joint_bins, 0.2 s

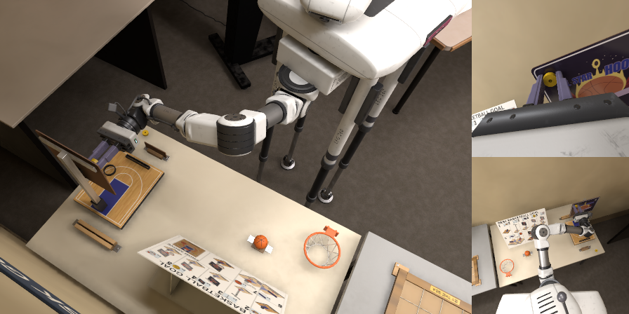R joints -15 119 109 110 152 101 -106, 831 -216 365, 96 28 1, 28 -95 -17, 23. Torso joints 659. Base. Camera 904 382 1220, -37 -35 -86, -72 70 2

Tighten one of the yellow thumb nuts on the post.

129 129 130 128 127 128 218 0 128 128 128 128
